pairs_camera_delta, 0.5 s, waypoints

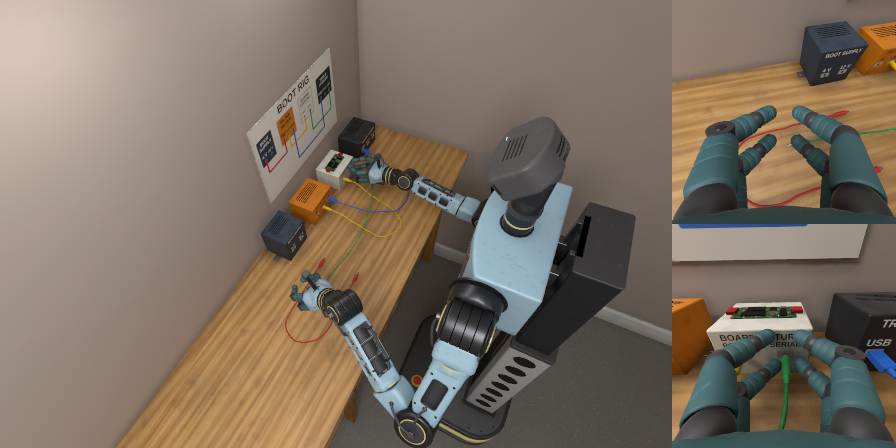R 68 -216 1483, -85 -26 46, 49 -72 49, 18, tips 20 -17 130, 19 17 131, -19 20 133, -19 -10 130. L -94 185 1107, -51 -5 86, 69 -62 38, 15, tips 19 16 131, 19 -15 131, -19 -16 131, -19 16 131. Base. Camera 1945, -8 -59 -80

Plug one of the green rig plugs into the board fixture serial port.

R: position x=+14 y=+4 z=-4 rotation rx=-0.3 ry=+0.1 rz=-0.3 grip=+1 thumb thumb_x=+0 thumb_y=+0 thumb_z=+0 index index_x=+0 index_y=+1 index_z=+1 middle middle_x=+0 middle_y=+1 middle_z=+0 ring ring_x=+0 ring_y=+0 ring_z=+0 | L: rotation rx=-0.1 ry=-0.1 rz=+0.1 thumb thumb_x=+0 thumb_y=-1 thumb_z=+0 index index_x=+0 index_y=+0 index_z=+0 middle middle_x=+0 middle_y=+0 middle_z=+0 ring ring_x=+0 ring_y=+0 ring_z=+0 | base forward=+0 left=+0 turn_left=+0.0
